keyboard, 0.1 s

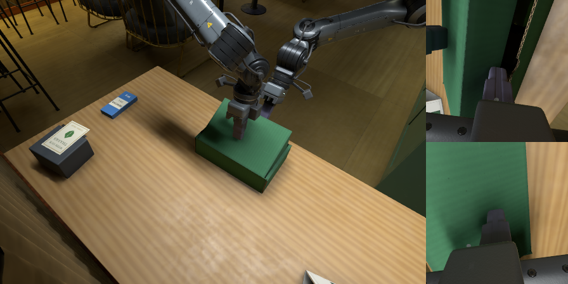R 99 556 500, -3 99 -13, -57 -12 -81, 0. L 176 571 564, -33 83 -46, 47 56 68, 0. Base. Camera 678, 3 77 64, 100 -5 0

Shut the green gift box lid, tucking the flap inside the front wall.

R> d1 f3 w2 L> d2 f3 w3
